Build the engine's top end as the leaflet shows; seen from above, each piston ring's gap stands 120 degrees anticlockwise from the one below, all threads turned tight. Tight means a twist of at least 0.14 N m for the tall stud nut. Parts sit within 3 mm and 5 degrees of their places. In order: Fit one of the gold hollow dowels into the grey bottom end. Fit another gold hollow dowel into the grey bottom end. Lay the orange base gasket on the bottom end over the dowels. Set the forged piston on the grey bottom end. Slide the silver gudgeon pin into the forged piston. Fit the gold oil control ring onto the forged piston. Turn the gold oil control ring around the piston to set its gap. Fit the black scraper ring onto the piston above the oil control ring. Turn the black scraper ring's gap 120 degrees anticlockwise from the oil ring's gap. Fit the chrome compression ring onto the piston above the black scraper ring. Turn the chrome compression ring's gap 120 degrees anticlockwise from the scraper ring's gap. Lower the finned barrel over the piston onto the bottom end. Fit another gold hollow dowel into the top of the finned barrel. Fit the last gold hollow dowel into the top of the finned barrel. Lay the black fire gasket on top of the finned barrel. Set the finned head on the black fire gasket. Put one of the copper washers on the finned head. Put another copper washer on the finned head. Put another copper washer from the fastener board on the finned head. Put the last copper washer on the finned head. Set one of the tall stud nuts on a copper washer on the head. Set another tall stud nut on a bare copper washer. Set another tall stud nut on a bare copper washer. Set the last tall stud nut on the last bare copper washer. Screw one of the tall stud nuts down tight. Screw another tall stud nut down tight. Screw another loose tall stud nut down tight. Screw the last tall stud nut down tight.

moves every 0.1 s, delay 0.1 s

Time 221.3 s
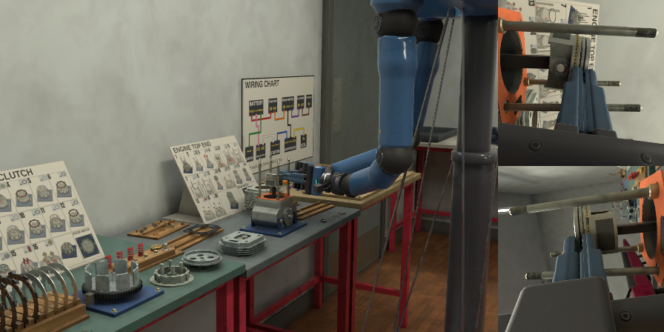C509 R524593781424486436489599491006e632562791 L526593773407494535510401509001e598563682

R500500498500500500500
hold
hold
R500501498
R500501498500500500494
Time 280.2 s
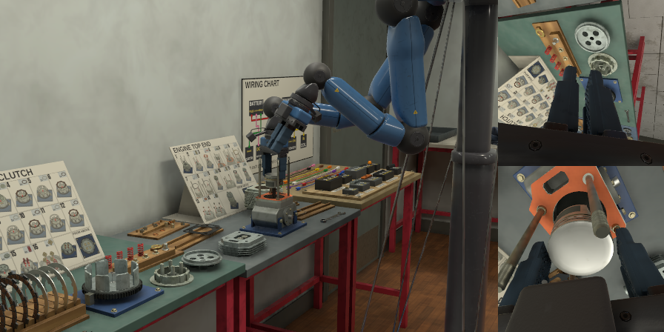C509 R518594775500600501561500420068e597538782 L513557680448585494549524416012e611550690

R500494500500493500503
R500487500500486500500
R500475499500482500500
R501463500500479500460
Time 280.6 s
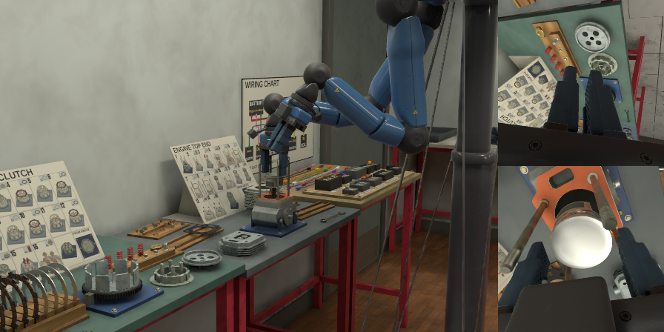C509 R518590775500600501571500430071e597538782 L513557680448585494549524416012e611550690

R501458503500478501460
R503461509500477503460
R508472521501473506500
R514485534502469507460
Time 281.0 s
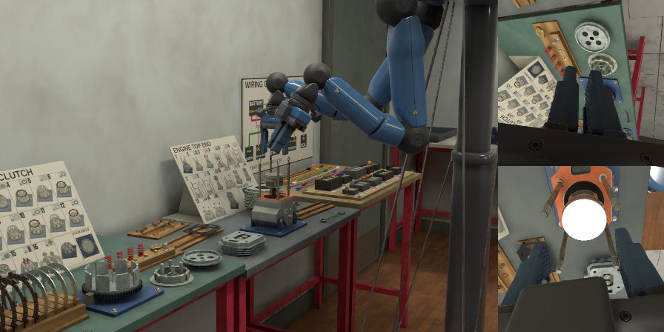C509 R519572778496600500591504459059e597538782 L513557680448586494549524416012e611550690

R519502543502468503468
R522516546503469498500
R523526543502472494500
R522532539501474492500
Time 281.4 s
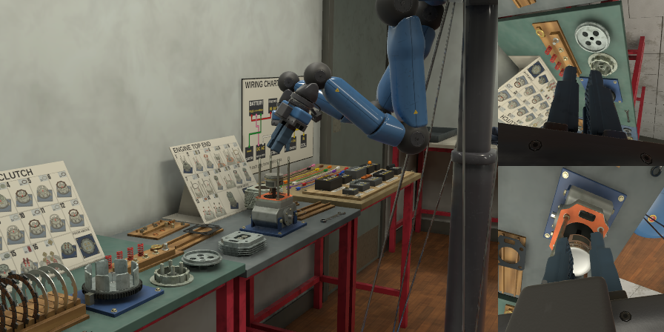C509 R527575797493600500600507506020e606542788 L513557680448585494549524416012e611550690

R520537535501475494500
R519540532501476498500
R519543528500477500500
R518545524500477500500
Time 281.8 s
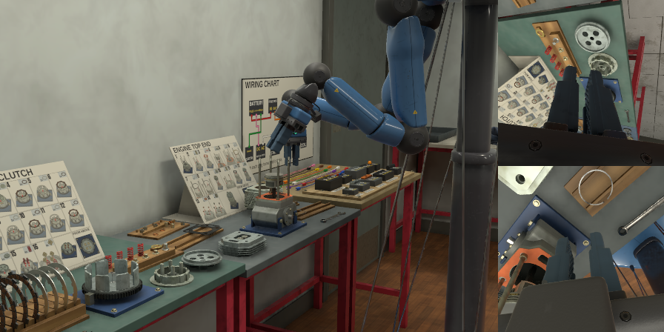C509 R536592812500600500591500542020e612545793 L513557680448586494549524416012e611550690

R516548520501478500500
R514549516501479501500
R512548510500480501500
R510542506500482500500
